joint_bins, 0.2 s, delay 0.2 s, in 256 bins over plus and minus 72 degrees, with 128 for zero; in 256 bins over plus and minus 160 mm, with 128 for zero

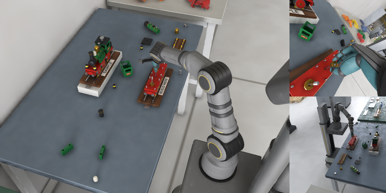R joints 36 18 -1 96 -33 41 58, 425 -350 127, 0 -1 -100, 26 -96 1, 15, tips 12 24 104, 20 52 106, 5 53 105. Torso joints 465. Base. Camera 142 649 1061, 22 -64 -74, -95 -31 -1

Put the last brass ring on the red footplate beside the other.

128 130 128 130 126 125 131 2 128 128 128 128 128 128 128 127 127 128 128 128 128
